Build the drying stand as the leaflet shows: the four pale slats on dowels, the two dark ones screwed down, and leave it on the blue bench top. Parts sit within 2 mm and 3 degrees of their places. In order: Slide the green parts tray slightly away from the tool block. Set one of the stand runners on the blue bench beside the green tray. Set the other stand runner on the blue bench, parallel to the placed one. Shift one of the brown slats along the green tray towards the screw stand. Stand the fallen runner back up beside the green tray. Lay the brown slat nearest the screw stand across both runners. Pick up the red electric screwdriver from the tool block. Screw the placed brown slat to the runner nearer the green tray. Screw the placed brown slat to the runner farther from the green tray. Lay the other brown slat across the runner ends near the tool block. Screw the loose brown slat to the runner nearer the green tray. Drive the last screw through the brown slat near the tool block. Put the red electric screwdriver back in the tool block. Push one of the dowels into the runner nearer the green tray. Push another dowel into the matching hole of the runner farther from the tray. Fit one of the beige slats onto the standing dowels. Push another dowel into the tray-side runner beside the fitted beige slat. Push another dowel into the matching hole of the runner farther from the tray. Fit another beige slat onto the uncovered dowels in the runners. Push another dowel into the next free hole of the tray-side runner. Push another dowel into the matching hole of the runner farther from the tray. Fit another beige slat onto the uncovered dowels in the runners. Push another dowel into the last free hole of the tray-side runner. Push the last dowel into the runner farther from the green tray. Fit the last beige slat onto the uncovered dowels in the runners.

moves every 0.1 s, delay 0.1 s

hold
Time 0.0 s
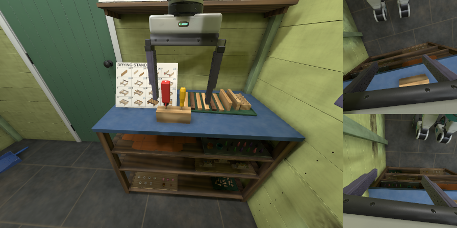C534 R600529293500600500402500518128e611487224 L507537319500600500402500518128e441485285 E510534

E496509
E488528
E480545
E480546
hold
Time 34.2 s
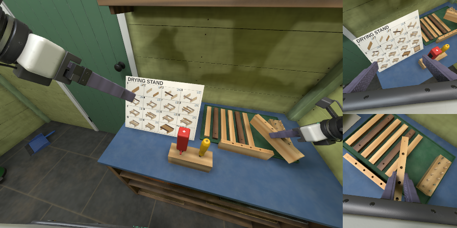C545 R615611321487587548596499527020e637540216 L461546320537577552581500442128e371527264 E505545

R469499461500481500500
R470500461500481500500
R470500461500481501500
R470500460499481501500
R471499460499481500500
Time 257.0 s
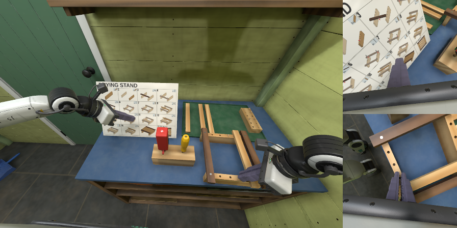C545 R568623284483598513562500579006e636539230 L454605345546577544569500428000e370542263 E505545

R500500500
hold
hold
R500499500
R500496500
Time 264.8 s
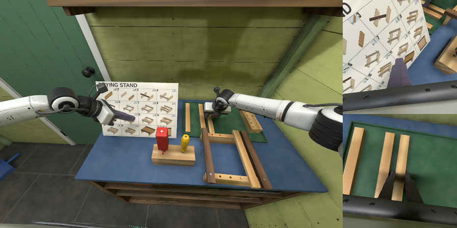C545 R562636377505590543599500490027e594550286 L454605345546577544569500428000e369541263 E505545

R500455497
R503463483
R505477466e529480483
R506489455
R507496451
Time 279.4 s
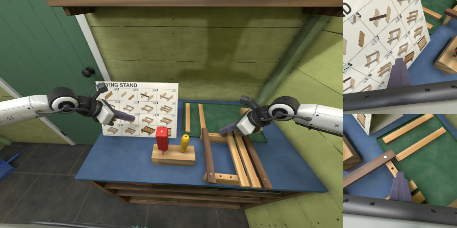C545 R563619335469589534574500568000e628539254 L454604345546577544569500428000e369541263 E505545

R503507497492500492500
R503512496491500492500
R504520494495500495500e494500510
R505528493
R505532491
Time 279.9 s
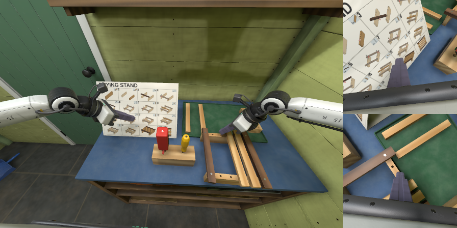C545 R564621335476593527574499568000e625538260 L454605345546577544569500428000e370542263 E505545

R506533490
R506532490
R506531490
hold
hold
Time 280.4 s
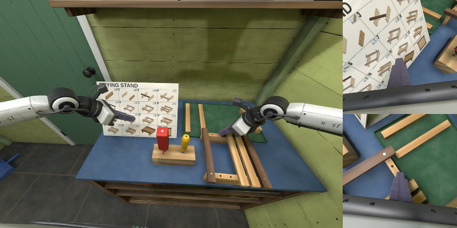C545 R564623335475592530574498568000e626539260 L454605345546577544569500428000e370542264 E505545

R504514494
R502500497
R499496501
hold
R500498500
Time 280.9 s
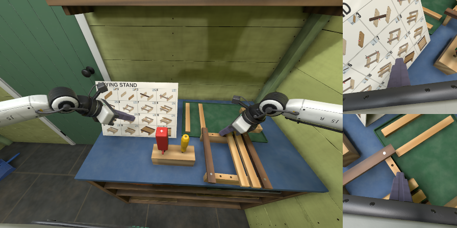C545 R564622334477594525574500568000e624538260 L454604345546577544569500428000e370541263 E505545

hold
R502498501500500501516
R509486505502503502500
R520476511503507503500
R533482517504508503500
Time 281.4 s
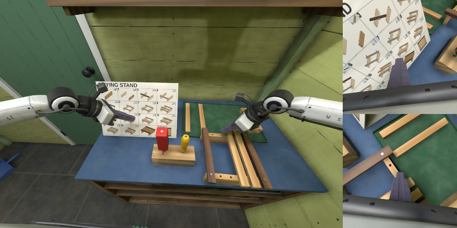C545 R568616336476593528577500564011e626537257 L454604345546577544569500428000e370541263 E505545

R544493523504507503500
R549500525504507503500e504503490
R549501525504507503500e504502493
R549501525505507503500e502504496
R549501525505508503500
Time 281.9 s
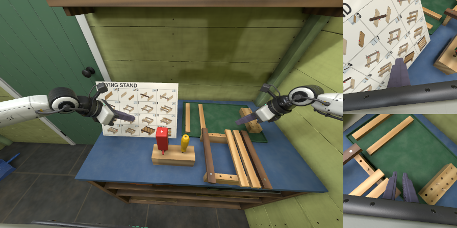C545 R591615348475589538584501554016e629538252 L454605345546577544569500428000e369541263 E505545

R549501525505508502500
R549502525505507502500
R549503525505507502500
R547506524505508501500
R537516519505508501500
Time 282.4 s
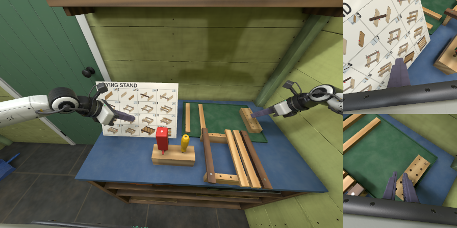C545 R621616362477584550591501541016e626544256 L454605345546577544569500428000e369541263 E505545

R525524513505507501500
R512519507503504501500
R504507503501502500500
hold
hold
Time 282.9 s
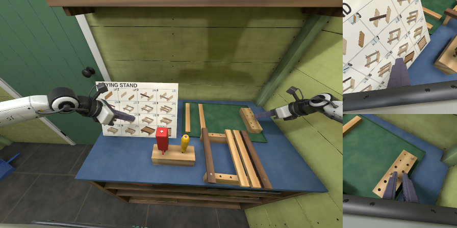C545 R628623366479581555594500534016e624549259 L454605345546577544569500428000e370541263 E505545

R500500499
hold
R500503499
R499507499
R498511499
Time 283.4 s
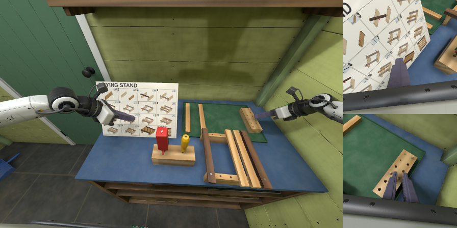C545 R627625366480581555594500534016e624549259 L454605345546577544569500428000e370541263 E505545

R499511500
R500508500
hold
R500501500
R500500500
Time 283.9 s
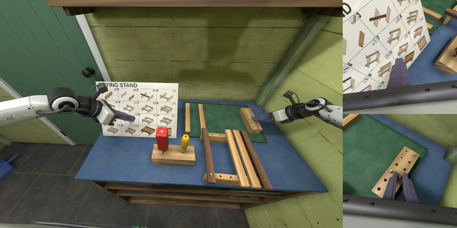C545 R627628366480581555594500534016e624551259 L454605345546577544569500428000e369541263 E505545

hold
hold
hold
R500499500
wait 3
R501500500501500500484
hold
hold
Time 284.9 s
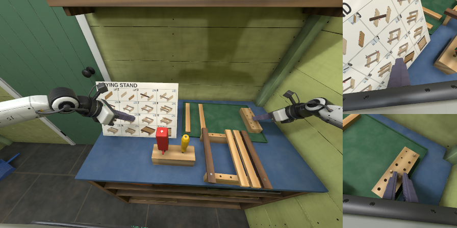C545 R627628366480581555594500534016e624551258 L454605345546577544569500428000e370541263 E505545

hold
hold
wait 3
R500493500
R500485500
R500482500
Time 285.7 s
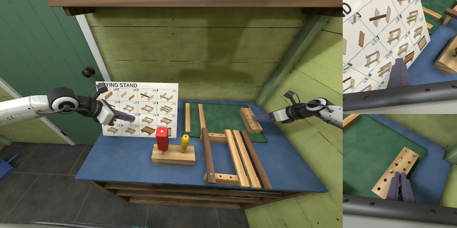C545 R627627366480581556594500534006e624550258 L454605345546577544569500428000e369541263 E505545

R498483499
R494480493499496500500
R487477484499492500500
R476481472500491500500
R468488462500491501500e517488465
